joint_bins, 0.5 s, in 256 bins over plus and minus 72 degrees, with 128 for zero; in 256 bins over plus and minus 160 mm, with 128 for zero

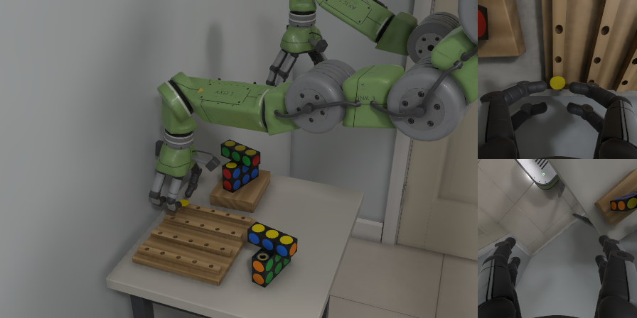R joints 9 -26 87 54 116 153 57, 460 -260 966, 0 0 -100, 65 76 0, 126, tips 18 -74 147, 18 74 147, -18 74 147, -18 -74 147. L joints -14 28 37 19 25 -90 -51, 643 63 812, 13 0 -99, 4 100 0, 30, tips 18 23 130, 18 -23 131, -18 -23 130, -18 23 131. Torso joints 740. Base. Camera 156 949 1518, 31 -80 -52, -94 -35 -2

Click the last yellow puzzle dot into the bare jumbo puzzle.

128 128 128 128 128 128 128 255 128 128 128 128 128 128 128 128 128 128 128 128 128 130 124 127 127 131 127 35 128 125 129 128 135 128 128 134 129 128 121 128 128 128 128 128
